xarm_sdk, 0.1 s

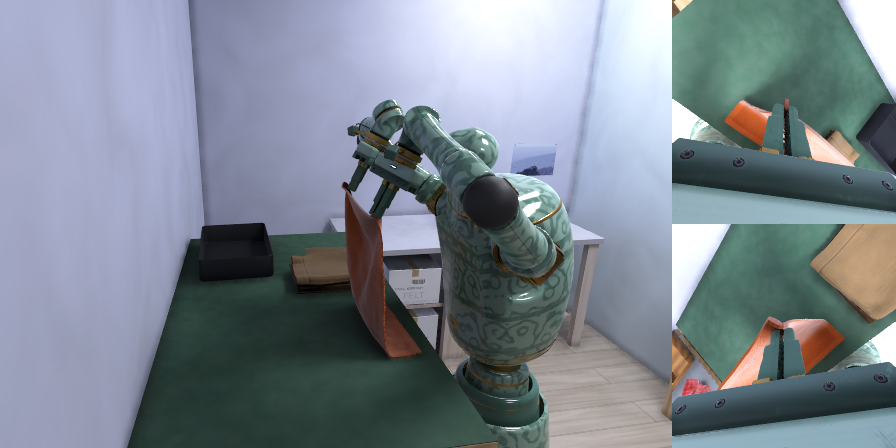R 437 -119 378, 45 -2 -89, -52 -82 -24, 3. L 438 132 378, 44 1 -90, 51 -82 24, 4. Base. Camera 722 1132 677, -18 -94 -30, -98 18 1
right.set_servo_cartesian([437.2, -119.1, 378.5, -164.8, -22.0, -38.4])
right.set_gripper_position(21)
left.set_servo_cartesian([437.7, 132.0, 378.3, 164.8, -21.8, 37.6])
left.set_gripper_position(30)
base.move(0.0, 0.0, 0.0)

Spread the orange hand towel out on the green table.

right.set_servo_cartesian([461.2, -118.9, 354.9, -164.7, -22.1, -38.5])
right.set_gripper_position(27)
left.set_servo_cartesian([460.8, 132.3, 355.8, 164.9, -21.7, 37.6])
left.set_gripper_position(31)
base.move(0.0, -0.1, 0.0)
